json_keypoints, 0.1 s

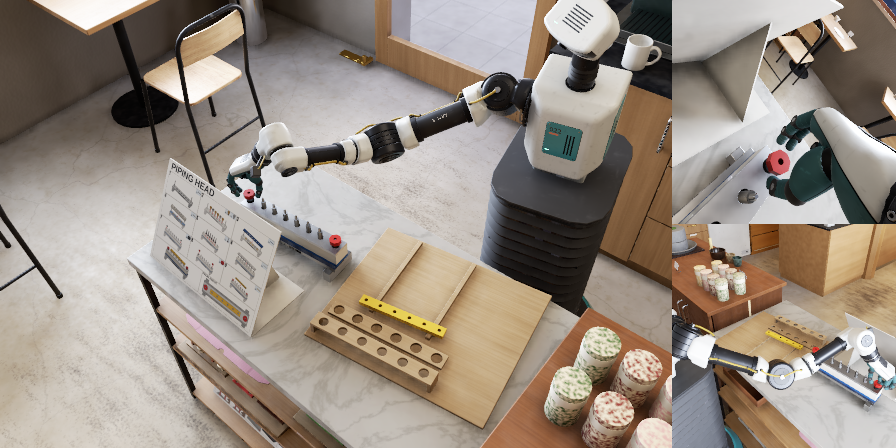R 465 -732 930, 0 0 -100, 22 -97 0, 42, tips 14 18 124, 24 75 125, 6 76 125, -10 40 64, -21 39 59. Base. Camera 1431 194 2160, -57 -38 -73, -50 86 -6
{"arm": {"points": [465.1, -732.7, 1049.9, 458.1, -702.0, 930.0, 472.1, -762.8, 929.8], "thumb": [14.4, 18.1, 124.1], "index": [23.7, 75.3, 125.3], "middle": [5.9, 75.5, 125.1], "ring": [-9.9, 40.0, 64.3], "little": [-21.1, 39.5, 59.2]}, "base": [0.0, 0.0, 0.000]}

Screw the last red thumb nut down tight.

{"arm": {"points": [477.7, -741.2, 1050.0, 468.5, -710.9, 930.1, 486.7, -770.6, 929.9], "thumb": [13.8, 18.1, 124.1], "index": [23.4, 76.1, 125.3], "middle": [6.0, 75.5, 125.1], "ring": [-9.9, 40.1, 65.7], "little": [-20.7, 39.5, 59.3]}}
